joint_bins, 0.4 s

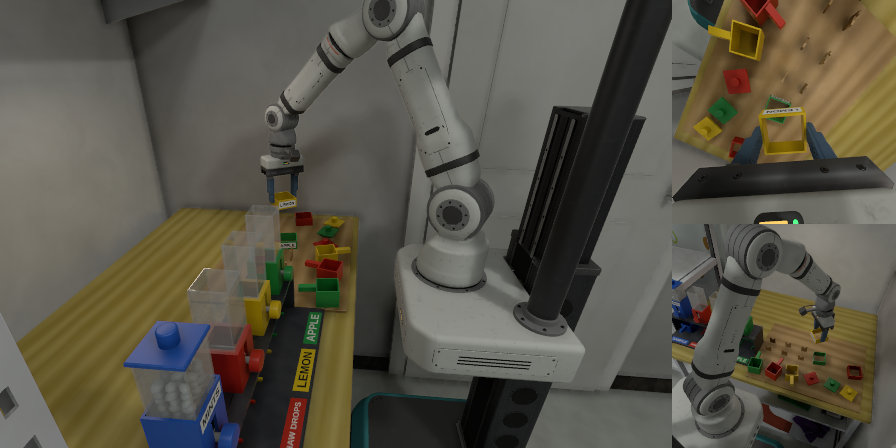R joints 29 23 110 1 45 22, 492 -240 180, 3 -1 -100, 79 61 2, 58. Torso joints 504. Base. Camera 275 688 549, 6 -90 -43, -100 -8 2

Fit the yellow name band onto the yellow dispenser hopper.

98 95 148 131 136 122 122 128 128 128 128
